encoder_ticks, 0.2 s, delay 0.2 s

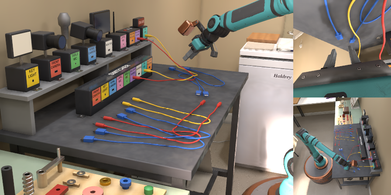R joints 37 -7 118 22 27 -30, 610 -363 66, 64 -26 -72, 38 92 0, 38. Camera 211 1380 463, 31 -89 -32, -94 -33 1
2467,1974,3389,2300,2359,1703,38

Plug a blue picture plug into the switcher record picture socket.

2486,1996,3412,2430,2352,1524,38
